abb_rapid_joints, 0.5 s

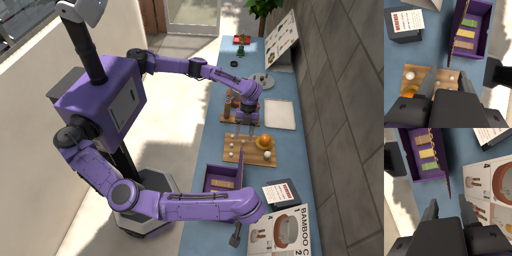R joints 85 29 108 45 -51 -121 -39, 659 -263 244, -4 21 -98, 99 12 -2, 45. L joints 73 28 118 71 -61 -102 -13, 621 92 228, 5 -43 -90, -99 -12 0, 47. Torso joints 823. Base. Camera 625 -560 1042, -22 60 -77, 95 30 -4
T_ROB_R: MoveAbsJ [85.5,28.7,108.4,44.8,-51.0,-120.7,-39.4], vmax, fine, tool0;
T_ROB_R: g_MoveTo 45.0;
T_ROB_L: MoveAbsJ [72.9,27.7,117.8,70.9,-61.0,-102.0,-13.4], vmax, fine, tool0;
T_ROB_L: g_MoveTo 46.6;
Set_torso [822.9];
Set_base [0.0,0.0,0.0];

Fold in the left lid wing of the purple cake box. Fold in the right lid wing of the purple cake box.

T_ROB_R: MoveAbsJ [84.6,28.4,108.0,44.5,-53.1,-117.7,-41.5], vmax, fine, tool0;
T_ROB_L: MoveAbsJ [72.9,27.7,117.8,70.9,-61.0,-101.9,-13.3], vmax, fine, tool0;
